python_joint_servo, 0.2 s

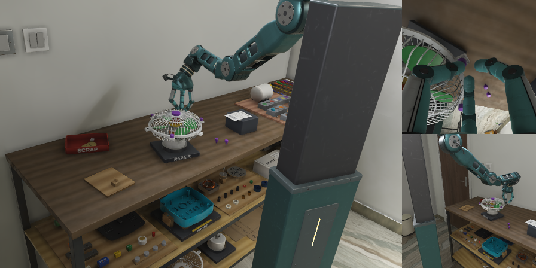R joints -7 44 50 41 -93 92, 590 138 970, 1 1 -100, 14 -99 -1, 19, tips 0 -16 150, 16 9 152, -16 9 152. Torso joints 804. Base. Camera -718 628 1530, 82 -37 -44, -38 -92 7
arm.servo_j([-0.125, 0.762, 0.880, 0.709, -1.631, 1.600])
arm.gripper.move(0.019)
arm.move_thumb(0.000, -0.016, 0.150)
arm.move_index(0.016, 0.009, 0.152)
arm.move_middle(-0.016, 0.009, 0.152)
torso.move(0.804)
base.move(0.000, 0.000, 0.000)

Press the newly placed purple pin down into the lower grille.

arm.servo_j([-0.130, 0.777, 0.795, 0.700, -1.580, 1.563])
arm.gripper.move(0.022)
arm.move_thumb(0.000, -0.020, 0.152)
